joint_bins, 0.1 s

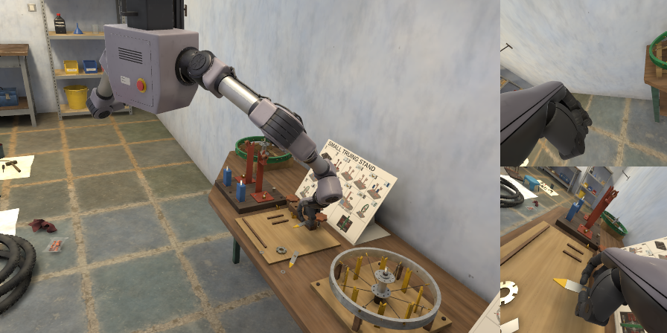R joints -38 72 87 126 -42 -96, 244 -540 86, 0 0 -100, 57 82 0, 3, tips 15 32 109, 22 57 110, 5 45 63, -12 43 56, -28 41 51. L joints -5 39 126 17 -86 42, 440 420 282, 0 0 -100, -93 -37 0, 0, tips 21 -44 81, 20 -47 125, 5 -44 74, -11 -40 66, -27 -38 60. Torso joints 598. Base. Camera -858 -1082 871, 73 54 -42, 62 -79 6

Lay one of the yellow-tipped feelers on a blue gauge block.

128 128 128 128 128 128 0 128 128 128 128 128 128 128 128 128 128 128 128 128 128 128 127 129 128 129 129 129 0 128 128 128 128 128 128 128 128 128 128 128 128 128 128 128 128 127 129 128
